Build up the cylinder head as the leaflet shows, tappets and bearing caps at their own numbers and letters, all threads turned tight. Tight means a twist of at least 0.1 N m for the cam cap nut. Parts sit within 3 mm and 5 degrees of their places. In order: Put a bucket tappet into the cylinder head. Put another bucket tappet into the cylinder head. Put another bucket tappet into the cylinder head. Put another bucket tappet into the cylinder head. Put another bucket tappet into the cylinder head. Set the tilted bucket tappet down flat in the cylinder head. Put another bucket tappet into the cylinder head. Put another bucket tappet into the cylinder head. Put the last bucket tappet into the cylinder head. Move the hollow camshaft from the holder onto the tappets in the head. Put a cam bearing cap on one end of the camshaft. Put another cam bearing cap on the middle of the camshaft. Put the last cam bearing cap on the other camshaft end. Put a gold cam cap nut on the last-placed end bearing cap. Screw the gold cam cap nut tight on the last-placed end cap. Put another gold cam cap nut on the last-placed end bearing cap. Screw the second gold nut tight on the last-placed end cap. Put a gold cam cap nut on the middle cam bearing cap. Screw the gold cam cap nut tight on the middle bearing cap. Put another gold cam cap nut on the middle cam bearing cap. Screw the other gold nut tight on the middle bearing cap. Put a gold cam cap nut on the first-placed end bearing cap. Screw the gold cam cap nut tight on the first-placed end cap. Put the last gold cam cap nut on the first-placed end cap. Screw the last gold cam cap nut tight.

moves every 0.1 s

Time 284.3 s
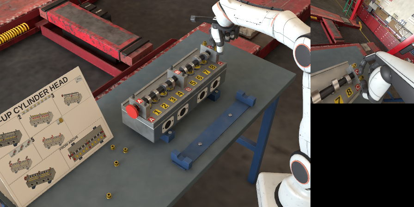C542 R567744596500600500521500598001t511549654i538579657m509563599r486559588l470558579e609656472

Rt504507499i497493498
Rt507508498i495492497
Rt507505499
Ri496495497
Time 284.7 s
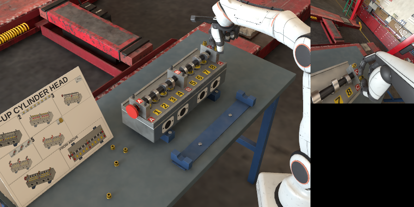C542 R567744596499600500521500598000t513553655i536575657m509563599r486559588l470558579e609656472

Rt507504498
Rt508504497i495495496
Rt509505497i495495496
Rt509505496i495495496
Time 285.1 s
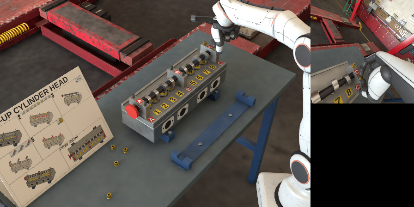C542 R567744596499600500521500598000t517550655i533577658m509563599r486559588l470558579e609656472

Rt508506496i495494496
Rt508507496i496494496
Rt507507496
Rt503500499i499501499
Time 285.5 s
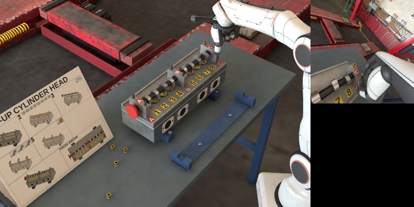C542 R567744596499600500521500598002t524549655i526579657m509563599r486559588l470558579e609656472

Rt502497500i500503500
Rt501495500i500505500
Rt497496500i502503500
Rt491499500i507500500
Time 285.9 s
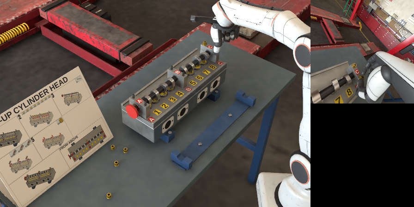C542 R567744596499600500521500598008t525544655i526584657m509563599r486559588l470558579e609656472

Rt487504500i511496500
Rt488507500i510494500
Rt494507500i504494499
Rt501507499i499493498
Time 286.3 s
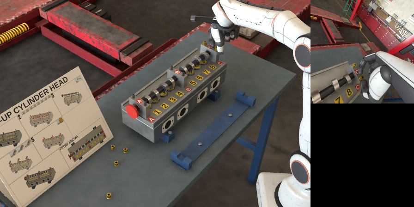C542 R567744596499600500521500598000t511549655i538579657m509563599r486559588l470558579e609656472

Rt506508498i495492497
Rt507507498i495493497
Rt507505499
Rt508504498i496495497
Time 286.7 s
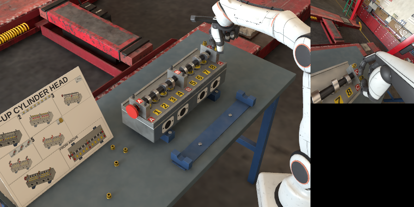C542 R567744596499600500521500598000t512553655i536575657m509563599r486559588l470558579e609656472

Rt508504497i495495496
Rt509505497i495495496
Rt508506497i495495496
Rt508506496i495494496
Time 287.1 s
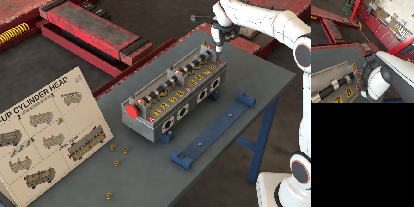C542 R567744596499600500521500598000t519550655i531578658m509563599r486559588l470558579e609656472

Rt508506496
Rt507507496i498493496
hold
Rt502498500i499502499
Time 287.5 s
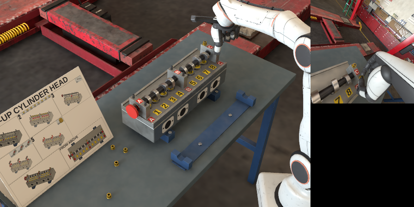C542 R567744596499600500521500598001t525549654i526579657m509563599r486559588l470558579e609656472

Rt501495500i499505499
Rt499495500i500505499
Rt494498500i505502500
Rt489502500i510498500
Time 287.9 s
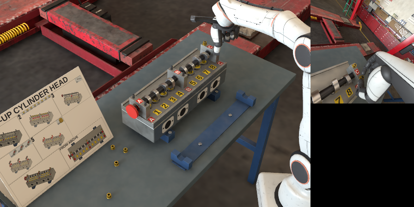C542 R567744596499600500521500598008t523544654i527584656m509563599r486559588l470558579e609656472

Rt487506500i512494500
Rt491507500i507494500
Rt498507499i501494499
Rt504508499i496493498
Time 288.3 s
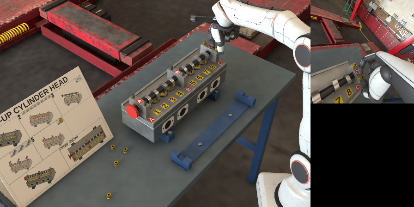C542 R567744596499600500521500598000t510551654i539578657m509563599r486559588l470558579e609656472

Rt507508498i495492497
Rt507504499i496495498
hold
Rt507503498i496496497
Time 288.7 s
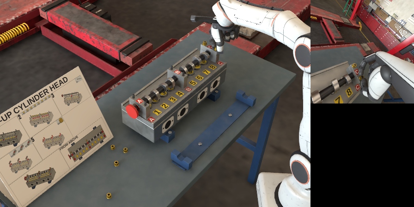C542 R567744596499600500521500598000t514553655i535575657m509563599r486559588l470558579e609656472

Rt508503498i496496497
Rt508504498i495496497
Rt509504497i495496496
Rt509505497i496495497
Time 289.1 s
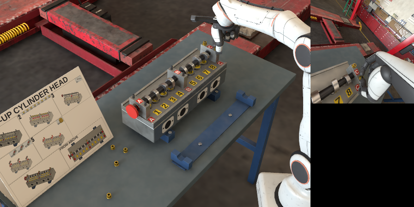C542 R567744596499600500521500598000t519550655i530578657m509563599r486559588l470558579e609656472

Rt508506497
Rt506507497i499494497
Rt503498500i499502500
Rt502495500i499505500
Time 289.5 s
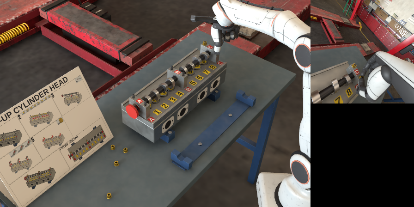C542 R567744596499600500521500598001t525549654i526579657m509563599r486559588l470558579e609656472

Rt500495500i499505500
Rt496497500i503503500
Rt490501500i508499500
Rt487504500i511496500
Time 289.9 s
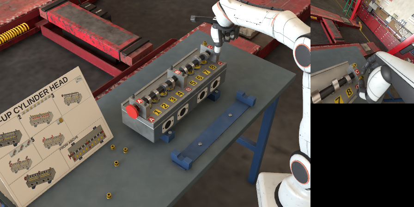C542 R567744596499600500521500598007t521545654i530583657m509563599r486559588l470558579e609656472

Rt489506500i509494500
Rt496506500i504494499
Rt502507499i498493498
Rt506508498i495492497
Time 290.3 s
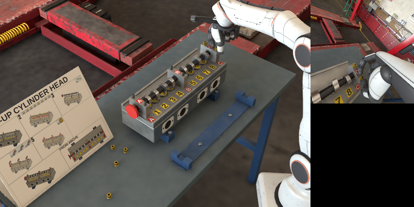C542 R567744596500600500521500598000t511551654i538576657m509563599r486559588l470558579e609656472

Rt507506499i495494498
hold
Rt507504498i496495497
Rt507504497i496495496
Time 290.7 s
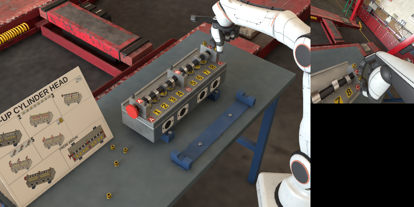C542 R567744596499600500521500598000t515553655i535576658m509563599r486559588l470558579e609656472

Rt508504497i495495496
Rt509505497i495495496
Rt509505497i495495496
Rt508506497
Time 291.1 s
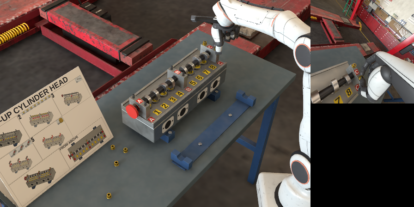C542 R567744596499600500521500598000t519550655i530578658m509563599r486559588l470558579e609656472

Rt507506497
Rt504499500i499500499
Rt503496500i499503499
Rt502495500i499505499
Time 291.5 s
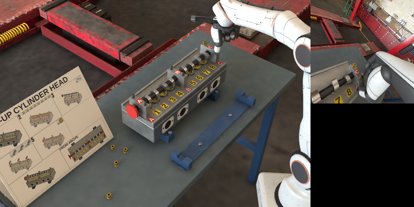C542 R567744596499600500521500598003t525548655i526580657m509563599r486559588l470558579e609656472

Rt498496500i501503500
Rt492499500i506501500
Rt487503500i510497500
Rt488506500i511494500
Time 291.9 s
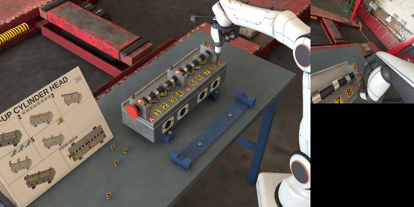C542 R567744596499600500521500598008t520545655i530583657m509563599r486559588l470558579e609656472

Rt493506500i506494500
Rt500507499i500493498
Rt505508498i495492497
Rt507508498i495492497
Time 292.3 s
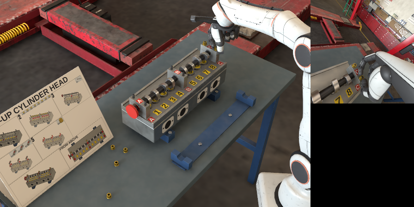C542 R567744596499600500521500598000t512553654i537575656m509563599r486559588l470558579e609656472

Rt506505499i496495498
Rt506504499i496496498
Rt507504498i496496497
Rt508504497i496496496
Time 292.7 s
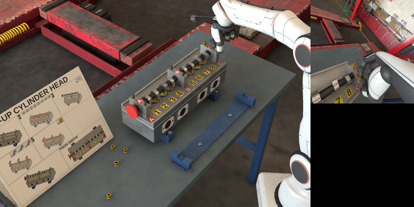C542 R567744596499600500521500598000t515552655i534575657m509563599r486559588l470558579e609656472

Rt508504497i495496496
Rt509505497i495496497
Rt508505497i496495497
Rt507506497
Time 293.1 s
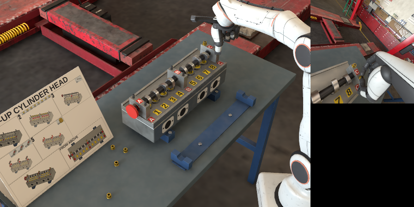C542 R567744596499600500521500598000t522550655i528578657m509563599r486559588l470558579e609656472

Rt506507497
Rt503498500i499502500
Rt502495500i499505500
Rt500495500i499505500
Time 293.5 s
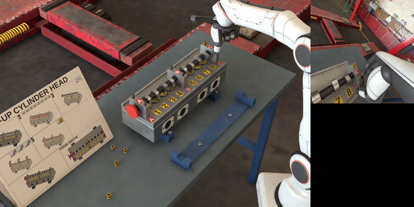C542 R567744596499600500521500598004t526547654i526581657m509563599r486559588l470558579e609656472

Rt495497500i504503500
Rt489501500i509499500
Rt487505500i512495500
Rt490507500i508494500
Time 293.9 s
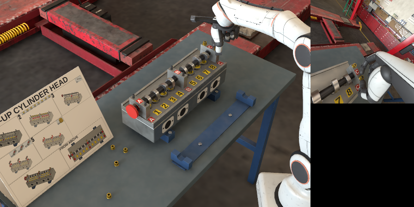C542 R567744596499600500521500598005t515547655i536581657m509563599r486559588l470558579e609656472

Rt497507500i502494499
Rt503507499i497493498
Rt506508498i494492497
Rt507505499
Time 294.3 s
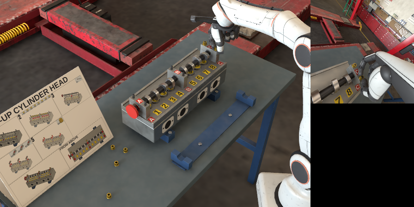C542 R567744596499600500521500598000t513554654i536574656m509563599r486559588l470558579e609656472

hold
Rt507504498i497496497
Rt507504497i496496496
Rt508504497i495496496
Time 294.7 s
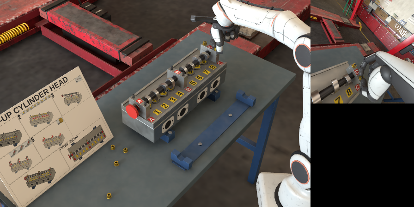C542 R567744596499600500521500598000t515553655i534576657m509563599r486559588l470558579e609656472

R500500499t508504497i495495497
Rt509505497i496495497
Rt508506497i497494497
Rt507507497
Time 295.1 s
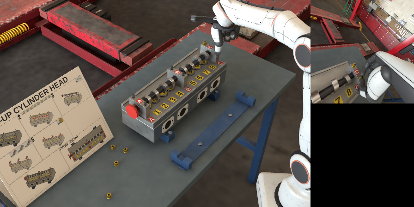C542 R567744596499600500521500598000t523550655i527578657m509563599r486559588l470558579e609656472

Rt503499500i499501500
Rt501496500i499504500
Rt501495500i500505500
Rt497496500i502504500
